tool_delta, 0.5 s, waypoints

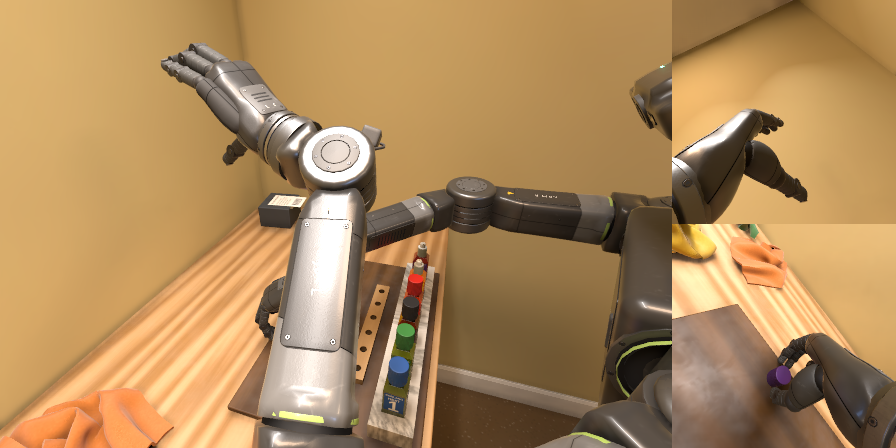R -117 533 498, 0 100 0, -100 0 -7, 39, tips 15 20 124, 24 74 125, 6 73 125, -10 41 66, -22 39 59. L -161 87 449, -74 34 58, 27 94 -21, 96, tips 15 12 123, 21 -106 124, 4 -106 125, -13 -107 122, -28 -104 102. Camera 574, -1 49 87, 100 2 0

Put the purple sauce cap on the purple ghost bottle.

R500500503500500500492t500505499i500496500m500497500r500500500l501500500 L500500500
